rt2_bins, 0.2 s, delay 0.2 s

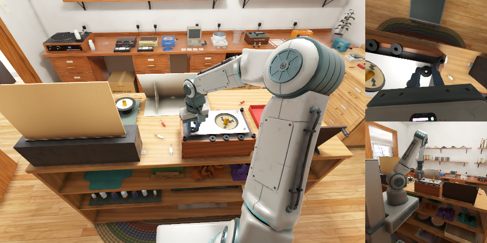R 519 74 167, 0 0 -100, -28 96 0, 28. Base. Head -3 45. Camera -7 146 736, 71 -4 -70, -5 -100 0

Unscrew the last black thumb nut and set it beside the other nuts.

0 128 128 128 127 128 128 254 128 128 128 128 128
